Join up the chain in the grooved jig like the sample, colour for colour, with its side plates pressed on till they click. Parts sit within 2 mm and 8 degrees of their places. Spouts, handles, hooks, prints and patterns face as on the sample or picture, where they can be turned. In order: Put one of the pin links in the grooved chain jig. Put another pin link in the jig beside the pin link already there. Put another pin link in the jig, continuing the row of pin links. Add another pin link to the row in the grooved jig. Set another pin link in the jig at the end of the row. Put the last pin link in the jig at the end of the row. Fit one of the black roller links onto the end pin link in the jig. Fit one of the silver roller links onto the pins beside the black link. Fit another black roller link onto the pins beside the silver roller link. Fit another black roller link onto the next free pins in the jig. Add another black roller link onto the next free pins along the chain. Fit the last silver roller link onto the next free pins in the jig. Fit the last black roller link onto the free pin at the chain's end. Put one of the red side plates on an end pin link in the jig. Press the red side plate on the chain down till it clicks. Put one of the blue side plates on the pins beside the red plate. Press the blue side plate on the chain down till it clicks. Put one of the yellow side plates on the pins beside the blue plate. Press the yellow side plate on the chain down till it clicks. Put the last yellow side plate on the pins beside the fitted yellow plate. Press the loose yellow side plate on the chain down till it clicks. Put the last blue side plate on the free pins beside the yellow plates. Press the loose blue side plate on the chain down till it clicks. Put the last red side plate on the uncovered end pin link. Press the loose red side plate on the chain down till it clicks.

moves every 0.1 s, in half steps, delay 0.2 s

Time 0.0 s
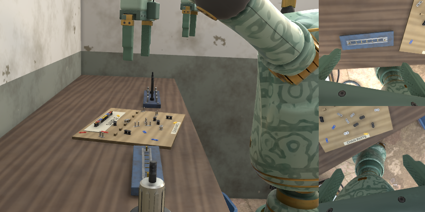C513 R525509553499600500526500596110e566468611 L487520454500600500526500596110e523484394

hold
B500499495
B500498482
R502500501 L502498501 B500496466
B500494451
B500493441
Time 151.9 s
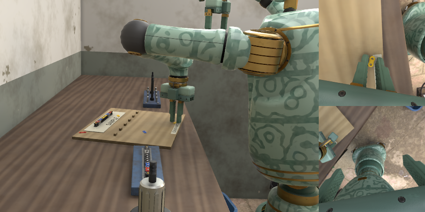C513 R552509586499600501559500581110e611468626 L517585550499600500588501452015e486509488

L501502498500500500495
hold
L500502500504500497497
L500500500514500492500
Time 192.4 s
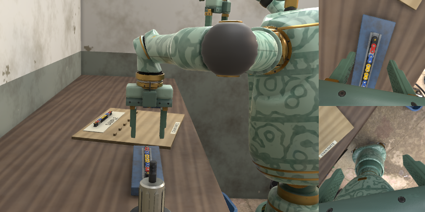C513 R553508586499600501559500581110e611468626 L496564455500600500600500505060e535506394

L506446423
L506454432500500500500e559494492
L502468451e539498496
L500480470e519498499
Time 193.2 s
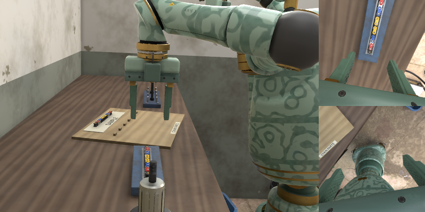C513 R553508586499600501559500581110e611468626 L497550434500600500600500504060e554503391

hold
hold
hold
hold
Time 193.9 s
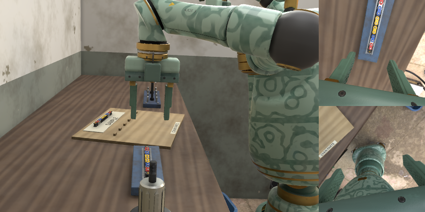C513 R552508586499600501559500581110e611468626 L497550434500600500600500505060e554503391

done
